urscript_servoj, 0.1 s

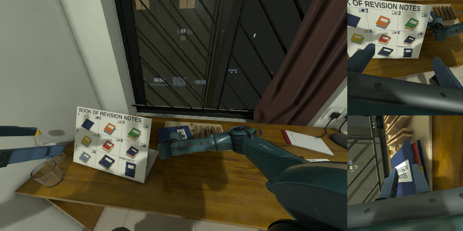R joints 63 32 -94 92 10 -104 8, 545 -273 815, 55 -70 -46, -54 13 -83, 28. L joints 51 60 -17 135 -92 81 13, 403 175 1113, 54 -56 -63, -75 -66 -5, 110. Torso joints 359. Base. Camera 112 -34 1306, 77 -32 -55, -38 -93 0
servoj([1.0924, 0.5588, -1.6411, 1.6052, 0.1789, -1.8175, 0.1409]) # right
rq_move(189) # right
servoj([0.8948, 1.0526, -0.2946, 2.3521, -1.6121, 1.4122, 0.2299]) # left
rq_move(0) # left
set_torso([0.359])
set_base([0.000, 0.000, 0.0000])

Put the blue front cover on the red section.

servoj([1.1353, 0.6243, -1.6017, 1.6878, 0.2969, -1.7921, -0.0018]) # right
